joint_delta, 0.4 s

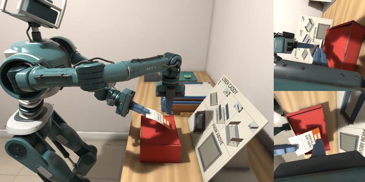R joints 100 28 -100 59 100 -90 -55, 599 -228 173, 0 -1 -100, 100 -9 0, 0. L joints 64 -10 -85 86 -5 -74 -10, 505 -220 167, 88 -36 -31, -31 6 -95, 0. Torso joints 358. Base. Camera 444 -963 587, 3 92 -40, 100 -4 -2

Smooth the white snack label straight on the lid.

R492502500505496508503501 L477505482487475519519499 B500500500
